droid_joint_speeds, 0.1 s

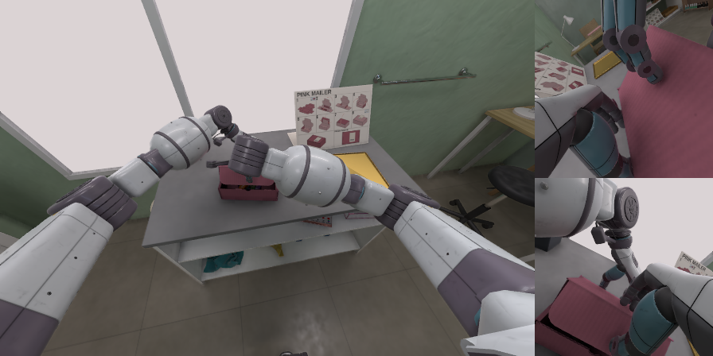R joints 75 29 -63 121 14 -103 74, 673 -13 152, 16 -1 -99, 97 -18 16, 58, tips 21 18 154, 30 96 155, 6 97 155. L joints 87 21 -64 67 91 -71 -58, 809 -24 55, -1 0 -100, 5 100 0, 56, tips 21 -20 153, 30 -97 155, 6 -97 155. Torso joints 459. Base. Head -8 49. Camera 204 -11 634, 65 -9 -75, -14 -99 0

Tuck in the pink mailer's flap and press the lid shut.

[-0.01, -0.03, 0.01, -0.15, 0.01, 0.07, -0.02, 0.53, 0.000, 0.000, 0.000, 0.000, 0.000, 0.000, 0.000, 0.000, 0.000, 0.00, 0.00, 0.00, 0.00, 0.00, 0.00, 0.00, 0.53, 0.000, 0.000, 0.000, 0.000, 0.000, 0.000, 0.000, 0.000, 0.000, 0.000, 0.000, 0.000, 0.00, 0.00, 0.00]
